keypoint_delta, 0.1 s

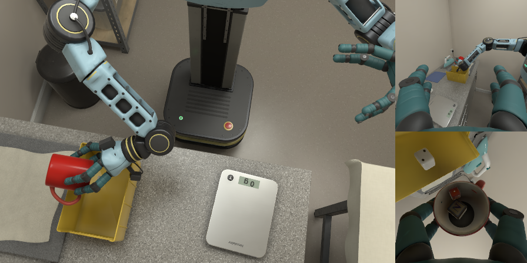R -288 847 165, -91 26 -32, 13 -56 -82, 68, tips 19 -41 131, 19 43 131, -19 41 131, -19 -40 131. L 294 625 294, -98 7 -19, -18 5 98, 112, tips 19 66 131, 19 -66 131, -19 -66 131, -19 66 131. Camera 1057, 0 95 30, 100 0 0

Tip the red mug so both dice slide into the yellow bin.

R500500500502490489498507513t500522496i501468494m501467493r501532493 L500500500500500500500500500
